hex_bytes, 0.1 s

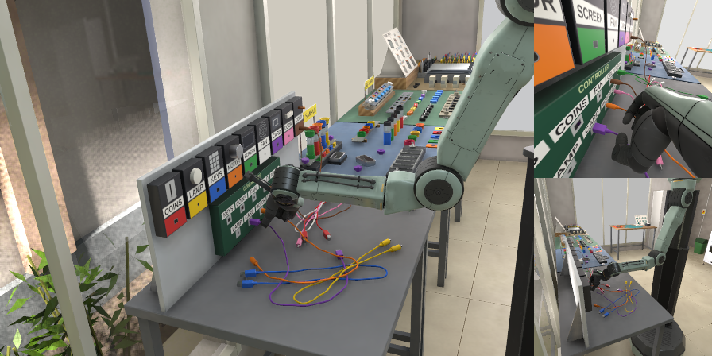R -42 635 1286, -43 86 27, 49 -3 87, 10, tips 22 36 128, 24 77 130, 8 52 89, -13 48 79. Base. Camera 1550, -3 36 93, 100 8 0

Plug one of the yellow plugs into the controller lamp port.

7F47F57BF8AC7C36F3E98800800800800800800800800800800800800800800800
